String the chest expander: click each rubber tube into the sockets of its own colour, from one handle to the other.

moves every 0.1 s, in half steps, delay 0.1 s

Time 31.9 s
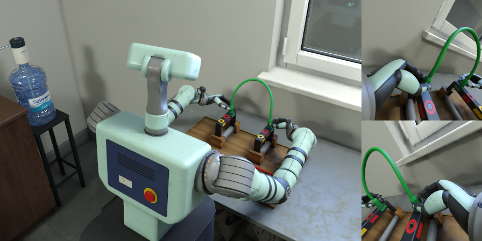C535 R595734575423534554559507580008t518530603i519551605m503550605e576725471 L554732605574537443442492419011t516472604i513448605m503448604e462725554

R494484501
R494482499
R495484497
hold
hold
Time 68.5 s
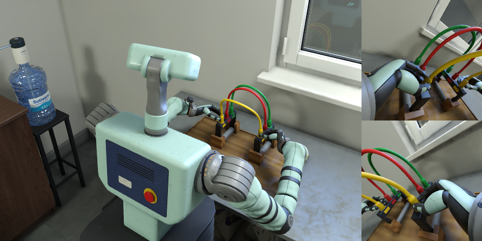C535 R582734558422529555559508580007t515530604i516549604m504550604e574736449 L541734588575531442441491420011t515472604i521449606m503448605e443737545

R494484501t499504499i501498500m500501501 L499486498
Rt501504499 Lt502477490i496516493m501507497
R492492500t501503499 Lt502476490i496517493m502508497
Lt503474488i497519492
Lt505471486i499521490m501510496
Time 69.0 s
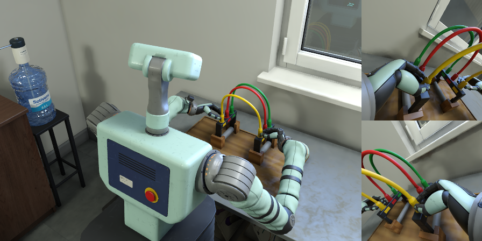C535 R583733558422529555559508580007t512531603i517549605m503551605e575736449 L541732588575531442441491420011t513472604i517449606m503447605e444737545

hold
hold
hold
hold
hold
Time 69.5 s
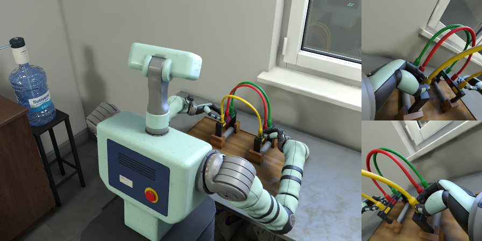C535 R583733558422529555559508580006t512531603i517549605m503551605e575736449 L541732588575531442441491420011t513472604i517449606m503448605e444737545

hold
hold
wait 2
R493496503
R493498503
Rt501500500i501501500m500502500
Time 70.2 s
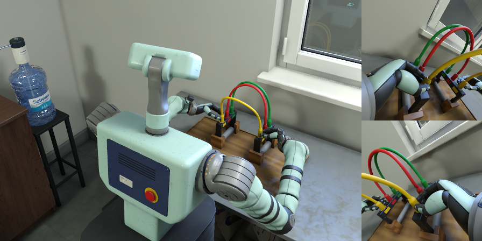C535 R583733558422529555559508580006t512531603i517549605m503551605e575736449 L541732588575531442441491420011t513472604i517449606m503448605e444737545

Rt501494501i501506500m500505500
Rt500491501i501509500m500506500
Rt500490501i500509500m500505500 Lt507471485
Rt500492501i500506501
R499496498i500502501
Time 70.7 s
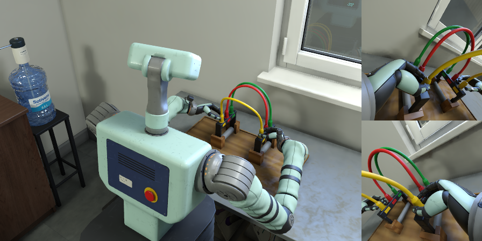C535 R582733559421529555559508580022t512522604i518557605m503557605e575736449 L541732589575531442441491420011t513472604i517449606m503448605e444737545

Rt500499500
Ri500499500
hold
Rt500501500
hold
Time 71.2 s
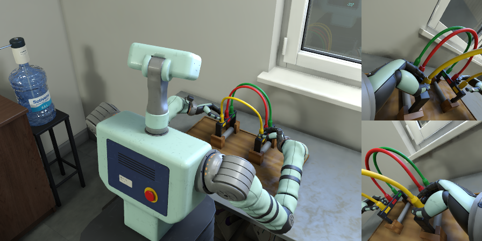C535 R582733559421529555559508580025t512520604i518558606m503558605e575736449 L541732589575531442441491420011t513472604i517449606m503448605e444737545

hold
hold
hold
hold
R499490498
R501486496t500502500i500497500m500498500
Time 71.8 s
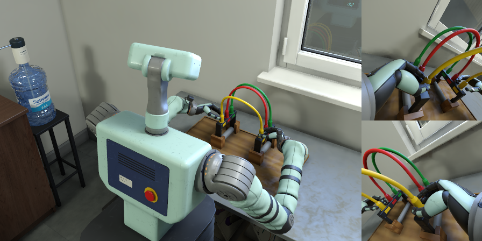C535 R582733559421529555559508580025t513521604i518558605m503558605e575736449 L541732589575531442441491420011t513472604i517449606m503448605e444737545

Rt500505500i500494500m500496500
R499494498
Rt500504500i500494500m500496500
Rt500504500i500494500m500496500
Rt500499500i500499499m500496500
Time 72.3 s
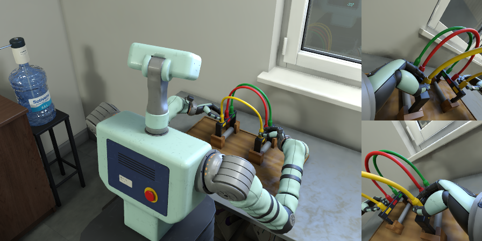C535 R582732559421529555559508580016t513525605i518552606m503553605e576736449 L541732589575531442441491420011t513472604i517449606m503448605e444737545

Rt500501500i500497499m500501500
Rt501506498i499495498m500499499
Rt501512497i499492498m500498499
Rt502515496i499490497m500496499 Lt507471485m501509496
Rm500496499
Ri500489497
hold
Rm500496498
hold
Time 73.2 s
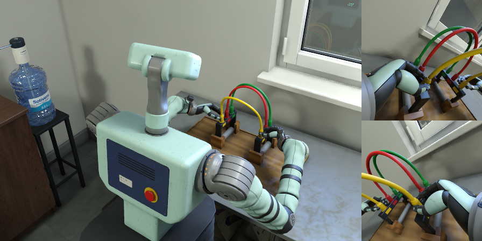C535 R582732559421529555559508580012t513526604i519550606m503551605e576736449 L541732589575531442441491420011t513472604i517448606m503448605e444737545

hold
hold
hold
R497494497
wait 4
R499498498
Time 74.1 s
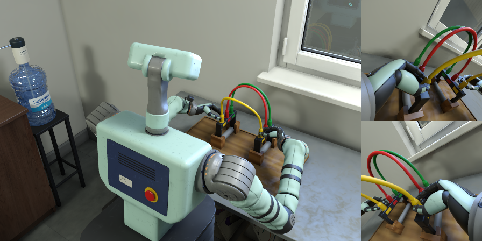C535 R582732559421529555559508580011t513526604i519550606m503551604e576736449 L541732589575531442441491420011t513472604i517448606m503448605e444737545

Rt503522491i498484493m501495499
R499500498t504532484i498477488m501491497
Rt504533482i498476487m501491496
R499502498t505534482i498475487m500490495
R499506498
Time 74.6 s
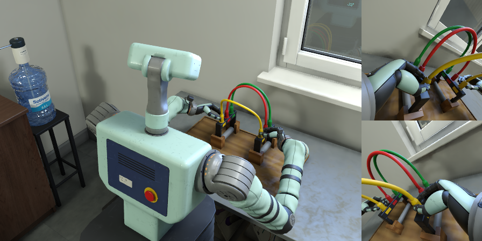C535 R582732558421529555559508580010t512528604i517549606m504550605e576736449 L541732588575531442441491420011t513472604i517448606m503448605e444737545

R499514498m500489495
R496520499
R496524499
R496524499
R496518499
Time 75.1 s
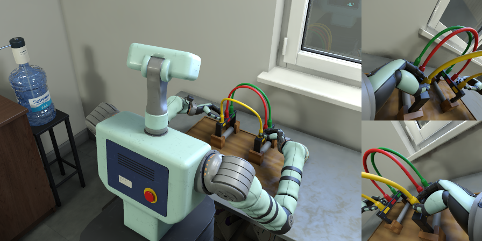C535 R583734558421528555559507580008t516529604i519549606m504550604e575736449 L541732588575531442441491420011t513472604i517448606m503447605e444737545

R494514499
R494502499
R496490499
R496484499
R494482499e499498506
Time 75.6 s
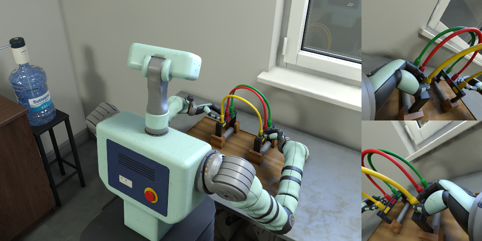C535 R583733558422529555559508580008t515529604i518549606m504550605e575736449 L541732589575531442441491420011t513472604i517448606m503448604e444737545

hold
hold
hold
hold
hold
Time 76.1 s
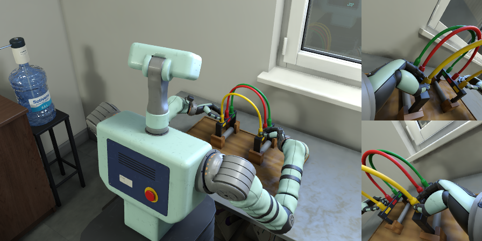C535 R582732559422529555559508580008t514529604i518549606m504550605e575736449 L541732589575531442441491420011t513472604i517448606m503448604e444737545

hold
Rt505532483
hold
hold
hold
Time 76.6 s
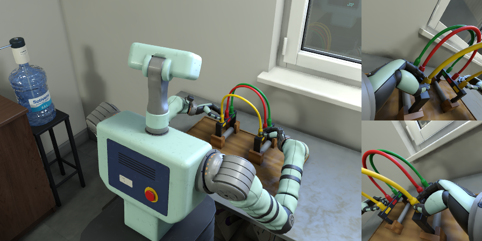C535 R582732559422529555559508580008t514529604i518549606m504550605e575736449 L541732589575531442441491420011t513472604i517448606m503448604e444737545

hold
R497500497 L497500497
R497504497t504525489i498481491m500492496 L497502497t506477490i500517493m500506498
R497504497t501509497i499493498m500497499 L499502498t502492497i500506498m500502499
Rt500499500i499500500m500501500 Lt500501500i500499500m500499500
Rt499499500i497502500m500502500 Lt500501500i499498500m500499500
Rt499499499i499502499m500502500 Lt500501500i499498500m500498500
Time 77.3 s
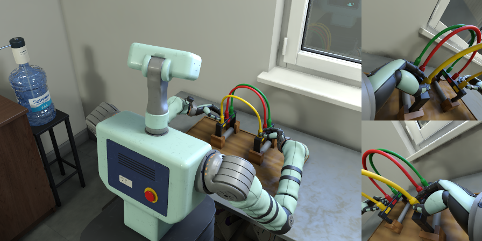C535 R582733558422529555559508580009t515528604i521550606m503550605e574736449 L541733588575531442441491420012t513473604i517448606m502447605e444738545

Rt500498499i499502499m500503500 Lt500501500i500498500m500497500
Rt500495500i499506500m500506501 L499496498t500505500i500495500m500494500
Rt499493501i499507500m500507501 Lt500506500
Ri500505500m500505500 Lt500504500i501497499m501498500
Rt499497501i500501500m500502500 Li501499500m501501501
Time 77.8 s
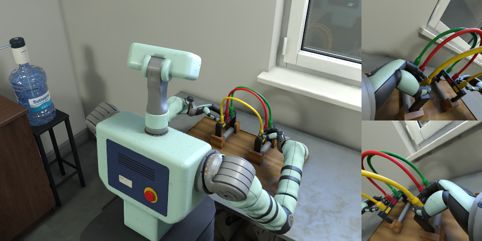C535 R582733558421529555559508580021t514523604i518557606m503556605e574736449 L541733588575531441441491420023t513478604i517443606m502441605e444738545

R503496497t500498500i500501500m500501500 L496496501t500503501i501497500m501498501
R519488482t500493500i500506500m500506500 L477488511t500507500i500493500m500493500
R537478465499500498500t500499500i500502500m500502500 L456478523501500502500t500503500i500497500m500497500
R543470446494500490500t500494500i500506500m500506500 L436468526506500510500t500507500i500494500m500494500
R543462432490500483500t500499500i500501500m500501500 L424460519510500517500t500502500i500498500m500499500
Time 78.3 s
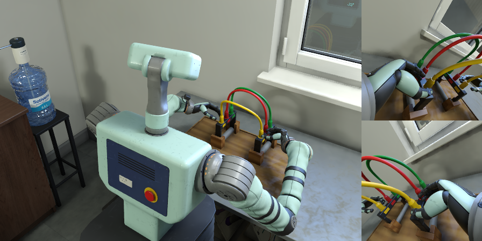C535 R586731555422530555559508580033t513517605i518562606m503562605e577735446 L536731591575532442441490420034t513484604i518437605m503437605e440736547

R529458429485498478500t500493500i500507500m500507500 L423458505515500522500t500507500i500493500m500493500
R512460429481498475500t500489500i500511500m500511500e543464448 L428460492519502525500t500511500i500489500m500489500e441474523
R498462430479500475500t500484500i500516500m500516500e535464445 L433460478519502525500t500516500i500484500m500484500
R488462429481500475500t500484500i500515500m500515500e534462444 L438462467517500524500t500514500i500486500m500486500
R483466439486498480500 L447468465514502520500
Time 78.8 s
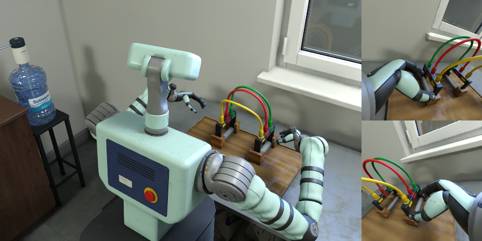C535 R593722535431553549561508579055t513506605i518574606m503573606e589726430 L516722592566554448444491418057t513495605i518425606m503426606e422730553

R482476453490498489500 L460476470509502512500
R489486475495498495500 L479484483
L494494492500502502500
L500498498500502502500
hold
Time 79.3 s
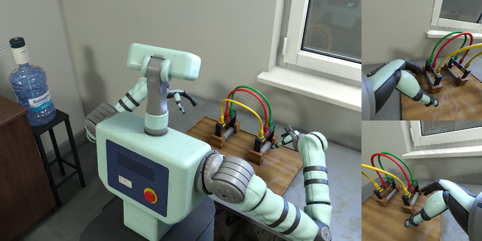C535 R590718525437564544562507578075t513495605i518583606m503583605e593721421 L507717586560565453445491417075t513504604i518417606m503417605e413725555

hold
hold
L497496497
hold
L499496498
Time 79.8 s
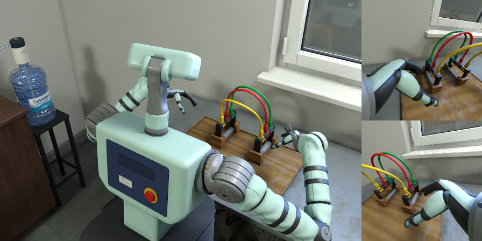C535 R590718525436564543561508579075t513495605i518583606m503583605e593721421 L507717586559565453444491418075t513504604i518417606m503417605e413725555

hold
hold
hold
hold
hold
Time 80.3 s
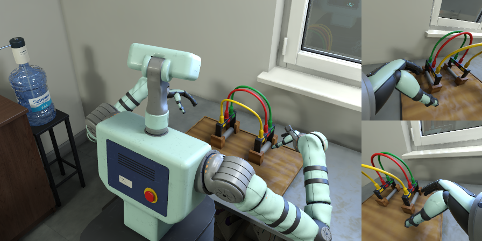C535 R590718525436564543561508579075t513495605i518583606m503583605e593721421 L507717586559565453444491418075t513504604i518417606m503417605e413724555

hold
hold
hold
hold
hold
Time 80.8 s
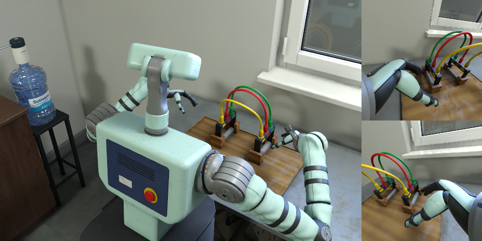C535 R590718525436564543561508579075t513495605i518583606m503583605e593721421 L507717586559565453444491418075t513504604i518417606m503417605e413724555

done
